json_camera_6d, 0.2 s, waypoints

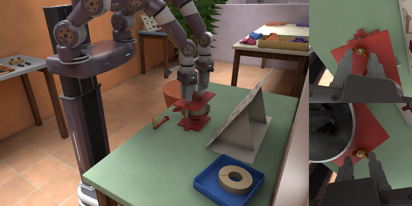R 146 -27 1034, 5 90 44, 41 39 -83, 29. L 251 -99 1168, 5 90 44, 39 39 -83, 29. Base. Camera 622, -4 -89 -44
{"right": {"position": [0.146, -0.027, 1.034], "rotation": [0.912, -0.220, 0.346, 0.407, 0.387, -0.827], "gripper": 0.029}, "left": {"position": [0.251, -0.099, 1.168], "rotation": [0.918, -0.213, 0.336, 0.395, 0.387, -0.833], "gripper": 0.029}, "base": [0.000, 0.000, 0.000]}

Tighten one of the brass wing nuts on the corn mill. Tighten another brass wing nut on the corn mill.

{"right": {"position": [0.147, -0.027, 1.034], "rotation": [0.606, -0.380, 0.699, 0.794, 0.237, -0.560], "gripper": 0.029}, "left": {"position": [0.251, -0.098, 1.168], "rotation": [0.618, -0.374, 0.691, 0.785, 0.240, -0.572], "gripper": 0.029}, "base": [0.000, 0.000, 0.000]}
